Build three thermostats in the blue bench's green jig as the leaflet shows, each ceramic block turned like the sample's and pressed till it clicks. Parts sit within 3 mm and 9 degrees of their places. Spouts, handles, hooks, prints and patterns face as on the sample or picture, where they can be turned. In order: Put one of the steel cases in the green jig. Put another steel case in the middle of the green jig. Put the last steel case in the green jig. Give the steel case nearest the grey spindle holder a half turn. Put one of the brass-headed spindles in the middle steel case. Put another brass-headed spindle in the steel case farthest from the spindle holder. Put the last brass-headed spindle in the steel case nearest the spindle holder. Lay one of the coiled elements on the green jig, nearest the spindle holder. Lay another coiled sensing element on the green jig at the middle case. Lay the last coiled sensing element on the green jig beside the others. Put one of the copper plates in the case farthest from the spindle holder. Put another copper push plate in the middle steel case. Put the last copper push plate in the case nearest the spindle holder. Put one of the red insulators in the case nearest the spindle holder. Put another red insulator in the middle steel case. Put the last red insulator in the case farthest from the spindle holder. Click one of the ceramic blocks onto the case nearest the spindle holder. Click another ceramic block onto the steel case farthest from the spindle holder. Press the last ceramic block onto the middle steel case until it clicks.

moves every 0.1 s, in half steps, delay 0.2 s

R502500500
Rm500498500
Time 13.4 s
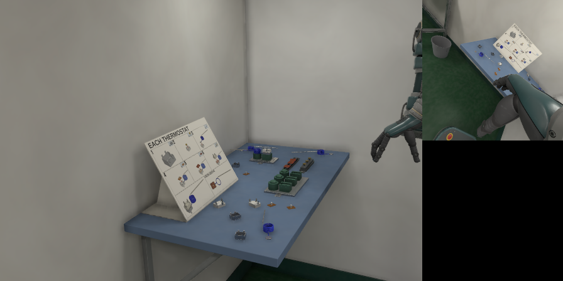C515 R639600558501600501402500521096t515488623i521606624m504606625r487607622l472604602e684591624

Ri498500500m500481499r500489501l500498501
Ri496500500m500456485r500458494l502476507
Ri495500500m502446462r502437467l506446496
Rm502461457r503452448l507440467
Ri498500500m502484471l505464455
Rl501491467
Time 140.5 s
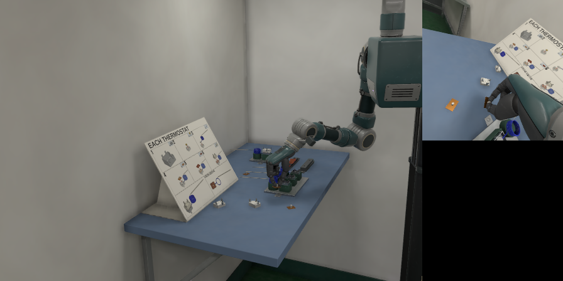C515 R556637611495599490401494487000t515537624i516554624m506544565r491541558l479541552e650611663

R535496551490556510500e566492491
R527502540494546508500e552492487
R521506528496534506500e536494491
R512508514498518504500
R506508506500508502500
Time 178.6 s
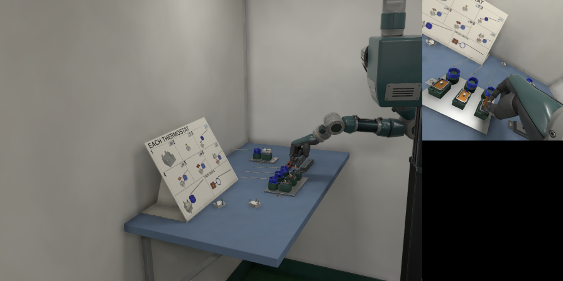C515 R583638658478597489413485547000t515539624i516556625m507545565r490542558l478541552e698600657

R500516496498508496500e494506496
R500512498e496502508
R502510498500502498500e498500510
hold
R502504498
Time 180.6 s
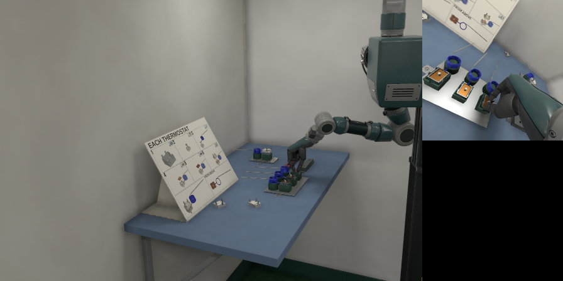C515 R583642658499600496414501551000t516538625i517557625m507544566r490542559l478541553e686606657

R500486498t500497500i499503500
R500476498t500496500
R500466498t500497500i500502500m500499503r500500502l501498503
R502466498i500502500m500500505l500499503
R500476498t500499500m500500505r500497504l500500503
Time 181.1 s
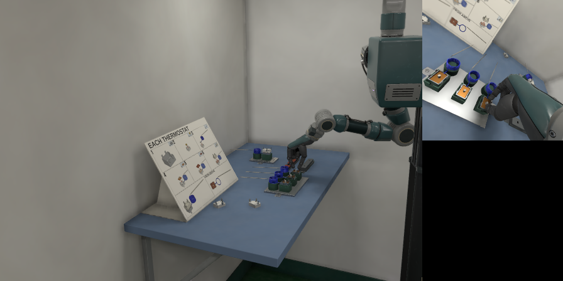C515 R583638658499600496414501551003t515533624i516560625m507544567r490542559l478541554e685606657

R500488498t500499500m500500505r500498504l500500503
R500494498m500500502l500500502
Rm499500502r500500502
Rr500500502l500500501
hold
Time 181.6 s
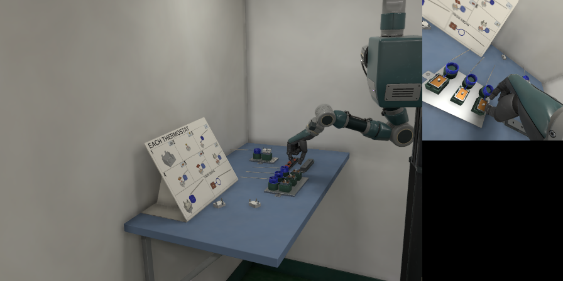C515 R583634658499600496414501551005t515532624i516561625m507543573r490540564l478540558e684607657

Rr500501501
Rr500501501l501499501
Rm500500501
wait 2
Rt499498500i499503501
Rt499489502i498513503
Rt500474502i499528502
Rt500466500i499536498
Rt501469497i501529496
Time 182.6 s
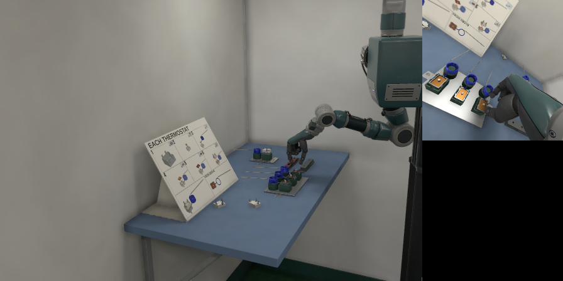C515 R583634658499600496414501551017t514525626i514571628m506543575r490540566l479539559e684607657

Rt500481496
hold
hold
hold
R502496516t500504501i500496501
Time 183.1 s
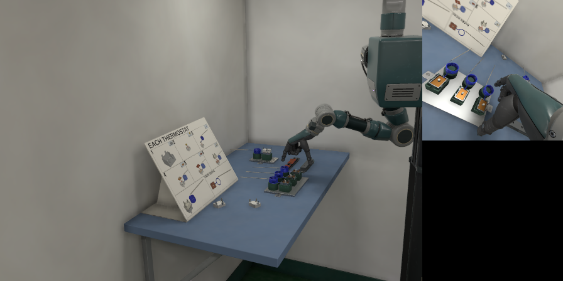C515 R583634658499600496414501551070t515489623i515605624m506543575r490540566l479539559e684607657

R503492536502500500500t500512502i500488502
R505492564t501515500i500483497
R506494584502498500500t500513495i500487494
R508500602504496498500t500511490i500489487
R508506612t501511484i501489486e517466580
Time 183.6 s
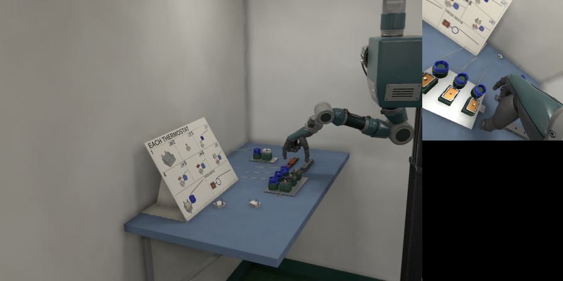C515 R584633669499600497414501550046t515504623i515587622m506543575r490540566l479539559e686605665

R508512616504498500500t501510487i501489490
R508518614504498500500t500509493i500495497
R508528602504498500500t500504497i500499498m500500499r500500499l500500499
R506534588t500502499i500497499r500499500l500500501
R503538562502498500500t500499499i500498499r499500500l500500501
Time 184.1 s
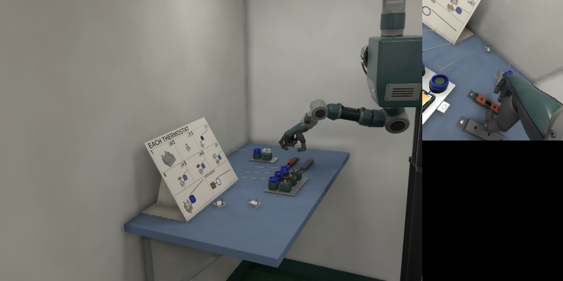C515 R586636695500600499413501548025t516519607i516574608m506543575r490540566l479539559e689598679

R503536540t500502500i500496500m500500499r500500499l500500499
R502528516t500501500i500499500m500500501r500501500l501500500
R502518504t500500501m500500501
R500508498t500502499i500497499m500500499r500500499l500500499
Rt500501500i500500501m501500500r500500501l499500500
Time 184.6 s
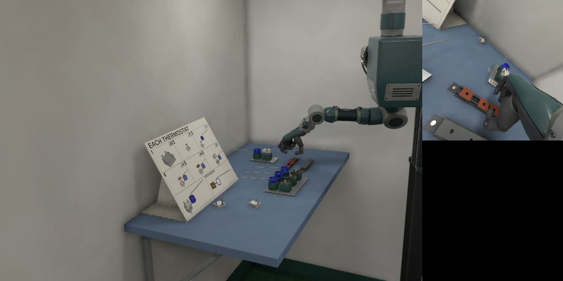C515 R587645708500600500412501547021t516520606i517571607m506543574r490540566l479539559e690594685

R500500498t500502500i500498500m500500499r500500499l500500499
Ri500502500m500500501r500500501l500500501
hold
Rt501500500
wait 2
R502514498l501500500
R502530500
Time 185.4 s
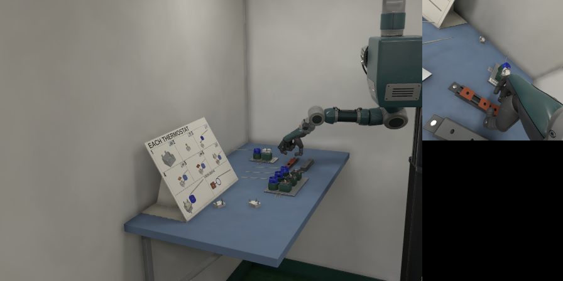C515 R587646707500600500412500547020t517522606i517571607m506543574r490540566l478539560e690595684

R502538500
R500532498
R500524498
R500518498
hold
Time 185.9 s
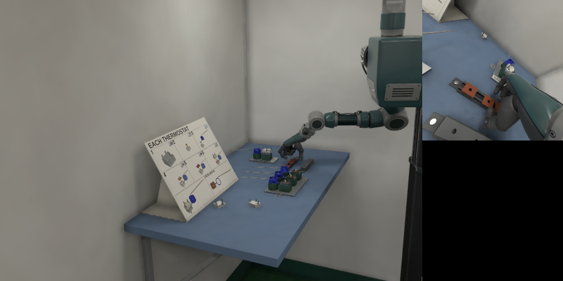C515 R587652708500600500412500547020t517522606i517571607m506543574r490540566l479539560e690596682

R500504498
hold
hold
hold
R500500498t500505500i500496501
